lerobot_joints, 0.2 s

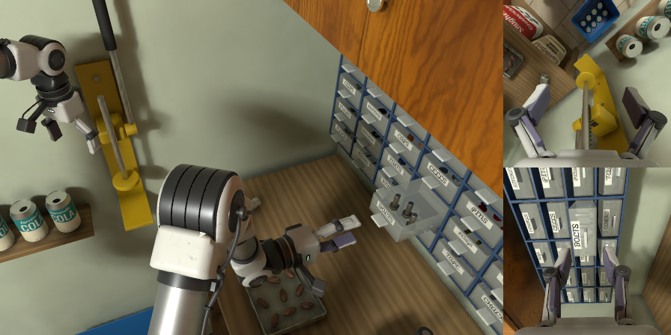R joints 132 -8 116 -127 -76 81, 642 -367 15, 71 -71 0, 0 0 -100, 45. L joints 155 0 86 0 -69 0, 564 247 104, 0 0 -100, 0 100 0, 96. Torso joints 775. Camera 76 -402 710, 66 30 -69, 40 -92 -1
{"right_j1.pos": 132.4, "right_j2.pos": -7.7, "right_j3.pos": 116.3, "right_j4.pos": -127.4, "right_j5.pos": -76.5, "right_j6.pos": 81.0, "right_grip.pos": 47, "left_j1.pos": 155.1, "left_j2.pos": -0.1, "left_j3.pos": 86.0, "left_j4.pos": 0.0, "left_j5.pos": -69.0, "left_j6.pos": 0.0, "left_grip.pos": 100, "t1.pos": 774.6}

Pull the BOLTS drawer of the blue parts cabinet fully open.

{"right_j1.pos": 133.3, "right_j2.pos": -11.7, "right_j3.pos": 118.8, "right_j4.pos": -124.4, "right_j5.pos": -75.8, "right_j6.pos": 83.5, "right_grip.pos": 47, "left_j1.pos": 155.0, "left_j2.pos": -0.1, "left_j3.pos": 85.9, "left_j4.pos": 0.1, "left_j5.pos": -69.0, "left_j6.pos": 0.0, "left_grip.pos": 100, "t1.pos": 774.6}
